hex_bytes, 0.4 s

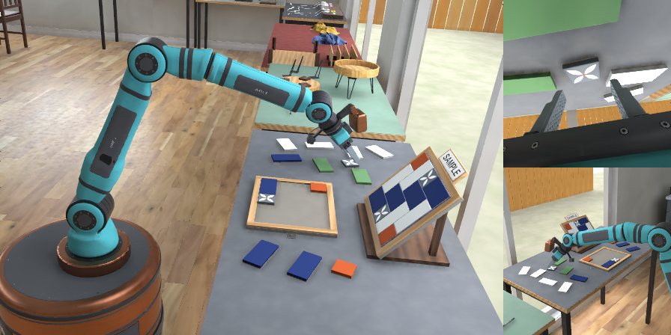R 380 667 1524, 61 78 15, -24 0 97, 67. Camera 710, 2 44 90, 100 -6 0

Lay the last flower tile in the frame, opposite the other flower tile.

88B7F08D4834803843648
